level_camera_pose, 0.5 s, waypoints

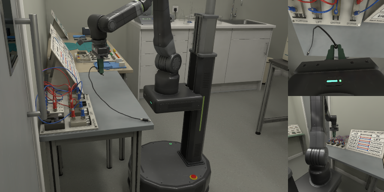R -194 404 1311, 3 100 3, -41 -1 91, 11. Base. Camera 590, 1 38 93, 100 -4 0
R451601578503600503459499591011 B500500500

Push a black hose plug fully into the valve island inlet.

R430601551473596502506499600000
